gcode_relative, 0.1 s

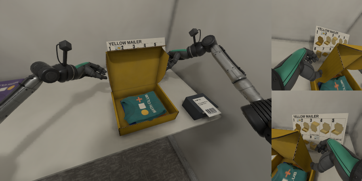R 642 -257 190, -14 65 -75, 99 15 -5, 45, tips 15 16 124, 21 76 125, 4 76 125, -12 78 122, -28 80 109. L 586 74 193, 10 -81 -58, -99 -16 5, 37, tips 15 -23 123, 21 -74 125, 4 -76 125, -12 -77 122, -27 -80 110. Base. Head -9 34. Camera 153 -13 478, 72 -12 -68, -15 -99 2

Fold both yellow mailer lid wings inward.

T2 G91 G1 X0.0 Y0.0 Z0.0 A0.0 B0.0 C0.0 S44.4
